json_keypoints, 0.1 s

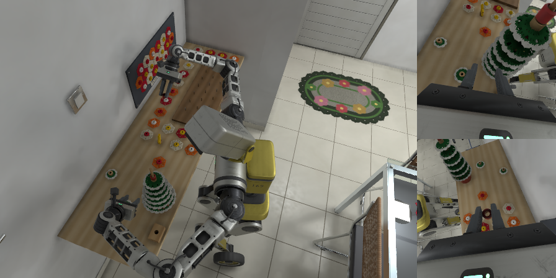R 379 -340 313, 24 66 -71, 94 -34 0, 20. L 443 156 200, -15 -70 -70, -98 21 0, 40. Base. Camera 130 576 1288, 1 -57 -82, -100 -7 3
{"right": {"points": [349.4, -419.7, 398.0, 359.7, -333.2, 313.1, 397.6, -347.0, 313.2]}, "left": {"points": [461.1, 239.6, 284.0, 414.1, 162.2, 199.8, 472.5, 149.8, 199.8]}, "base": [0.0, 0.0, 0.000]}

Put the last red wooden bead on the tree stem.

{"right": {"points": [349.5, -419.6, 398.1, 361.2, -333.6, 313.1, 396.4, -346.4, 313.2]}, "left": {"points": [489.8, 229.9, 236.1, 444.2, 151.8, 151.8, 502.8, 140.3, 151.8]}, "base": [0.1, 0.0, 0.000]}
